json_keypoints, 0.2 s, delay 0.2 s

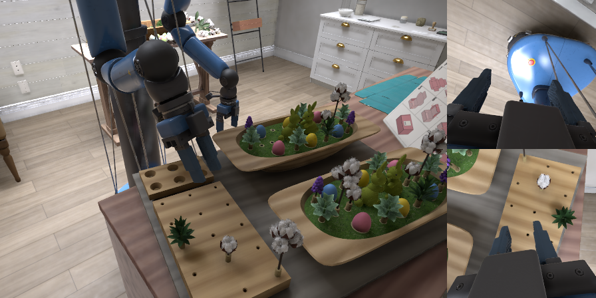R 530 -337 967, 50 -1 -87, -3 -100 0, 38. L 198 220 682, 0 0 -100, 0 -100 0, 94. Base. Camera 825 -700 1339, -47 68 -57, 81 59 2
{"right": {"points": [470.3, -335.8, 1071.0, 531.0, -308.3, 967.1, 529.3, -366.2, 966.9]}, "left": {"points": [197.7, 220.2, 801.7, 197.6, 163.1, 681.7, 197.6, 277.1, 681.6]}, "base": [0.0, 0.0, 0.000]}

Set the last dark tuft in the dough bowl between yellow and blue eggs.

{"right": {"points": [481.8, -420.0, 1053.2, 541.1, -389.7, 949.2, 542.8, -447.7, 949.5]}, "left": {"points": [198.0, 220.3, 801.8, 197.8, 163.2, 681.8, 197.8, 277.2, 681.8]}}
